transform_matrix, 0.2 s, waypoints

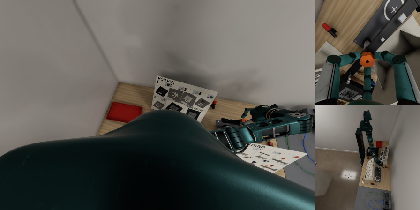R 347 -492 1064, -1 -1 -100, -99 -17 1, 40, tips 0 -29 152, 24 14 151, -24 14 152. Base. Camera 88 9 1691, 40 7 -91, 17 -99 0
matrix: 0.167 -0.986 -0.007 0.347 -0.986 -0.167 -0.007 -0.492 0.005 0.008 -1.000 1.064; gripper: 0.040; thumb: 0.000 -0.029 0.152; index: 0.024 0.014 0.151; middle: -0.024 0.014 0.152
base: 0.000 0.000 0.000

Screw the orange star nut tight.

matrix: 0.670 -0.742 0.002 0.347 -0.742 -0.670 -0.007 -0.493 0.006 0.003 -1.000 1.064; gripper: 0.043; index: 0.026 0.015 0.152; middle: -0.026 0.015 0.152
